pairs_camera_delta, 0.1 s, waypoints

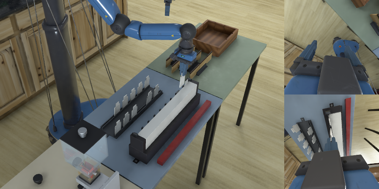R 200 -108 1600, -1 76 65, 82 38 -43, 3. L 168 -557 2180, 0 76 65, -11 65 -75, 94. Base. Camera 1202, 0 -76 -65

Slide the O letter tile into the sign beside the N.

R: position x=+0 y=+5 z=+4 rotation rx=+0.2 ry=+0.3 rz=-0.4 grip=-3 | L: position x=-1 y=+0 z=+0 | base forward=+0 left=+0 turn_left=+0.0
